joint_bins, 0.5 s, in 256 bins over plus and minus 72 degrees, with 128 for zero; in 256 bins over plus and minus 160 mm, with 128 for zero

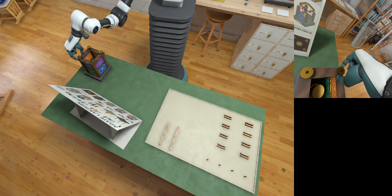R joints 38 28 81 3 -87 34, 569 -494 171, 2 -1 -100, 73 -69 2, 16, tips 15 23 125, 16 65 126, 7 45 70, -10 41 62, -21 40 56. Torso joints 352. Base. Camera 1091 93 823, -45 -14 -88, -23 97 -4

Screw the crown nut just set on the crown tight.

128 128 128 128 128 128 4 120 138 128 137 118 127 128 128 128 128 128 128 128 128 128 128 128 128 128
